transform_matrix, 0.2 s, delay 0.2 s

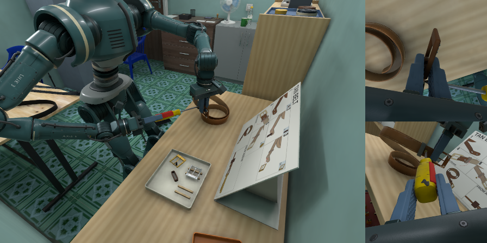R 337 -156 120, 68 73 -1, 56 -51 66, 28. L 487 -33 121, 0 2 -100, -68 -73 -1, 8. Base. Camera 650 -655 568, -30 72 -63, 92 38 -1
right matrix: -0.478 0.557 0.679 0.337 0.449 -0.510 0.734 -0.156 0.755 0.655 -0.006 0.120; gripper: 0.028
left matrix: 0.735 -0.679 -0.005 0.487 -0.678 -0.734 0.024 -0.033 -0.020 -0.014 -1.000 0.121; gripper: 0.008
base: 0.000 0.000 0.000

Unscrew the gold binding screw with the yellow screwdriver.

right matrix: -0.564 0.478 0.673 0.340 0.517 -0.431 0.739 -0.154 0.644 0.765 -0.004 0.120; gripper: 0.001
left matrix: 0.735 -0.678 -0.008 0.486 -0.678 -0.735 0.023 -0.035 -0.021 -0.011 -1.000 0.121; gripper: 0.000
